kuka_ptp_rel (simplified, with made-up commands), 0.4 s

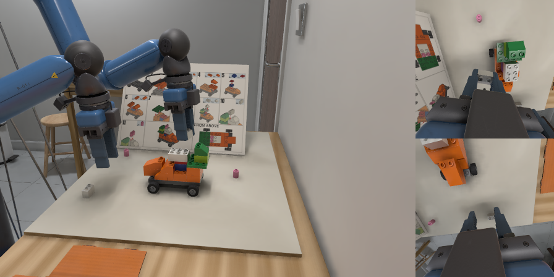R joints -28 -1 116 0 -110 22, 391 -47 104, 8 4 -100, 11 -99 -3, 42. L joints -15 18 96 0 -107 5, 542 90 129, 12 -3 -99, -18 -98 1, 31. Torso joints 704. Base. Camera 743 -614 396, -18 92 -36, 98 20 1

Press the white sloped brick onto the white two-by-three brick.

R: PTP_REL {A1 -0.79, A2 -4.91, A3 -1.25, A4 -0.08, A5 1.76, A6 0.50}
L: PTP_REL {A1 -6.45, A2 5.75, A3 -8.05, A4 0.22, A5 -3.46, A6 19.27}
L: GRIP(0.0)
